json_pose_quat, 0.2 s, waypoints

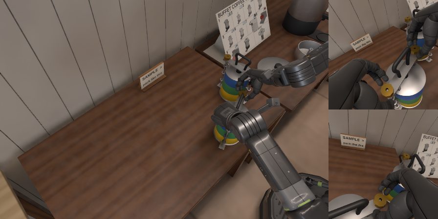R 608 88 192, 19 27 -94, 81 -59 0, 37, tips 14 20 124, 24 72 126, 6 72 126, -10 40 58, -21 40 53. L 589 233 192, -14 -31 -94, -91 41 0, 37, tips 16 -20 124, 25 -73 126, 7 -71 125, -10 -42 58, -22 -41 53. Base. Camera 507 728 883, 35 -47 -81, -81 -58 -1
{"right": {"position": [0.608, 0.088, 0.192], "rotation": [0.076, -0.880, -0.445, -0.149], "gripper": 0.037, "thumb": [0.014, 0.020, 0.124], "index": [0.024, 0.072, 0.126], "middle": [0.006, 0.072, 0.126], "ring": [-0.010, 0.040, 0.058], "little": [-0.021, 0.040, 0.053]}, "left": {"position": [0.589, 0.233, 0.192], "rotation": [0.145, 0.536, -0.826, 0.093], "gripper": 0.037, "thumb": [0.016, -0.020, 0.124], "index": [0.025, -0.073, 0.126], "middle": [0.007, -0.071, 0.125], "ring": [-0.010, -0.042, 0.058], "little": [-0.022, -0.041, 0.053]}, "base": [0.000, 0.000, 0.000]}

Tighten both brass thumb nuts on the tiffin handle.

{"right": {"position": [0.609, 0.087, 0.191], "rotation": [0.128, -0.675, -0.717, -0.115], "gripper": 0.038, "thumb": [0.014, 0.021, 0.124], "index": [0.024, 0.074, 0.126], "middle": [0.006, 0.074, 0.126], "ring": [-0.010, 0.041, 0.065], "little": [-0.022, 0.040, 0.058]}, "left": {"position": [0.585, 0.232, 0.191], "rotation": [0.109, 0.785, -0.595, 0.135], "gripper": 0.040, "thumb": [0.015, -0.020, 0.124], "index": [0.024, -0.074, 0.125], "middle": [0.007, -0.073, 0.125], "ring": [-0.010, -0.040, 0.065], "little": [-0.022, -0.040, 0.058]}}
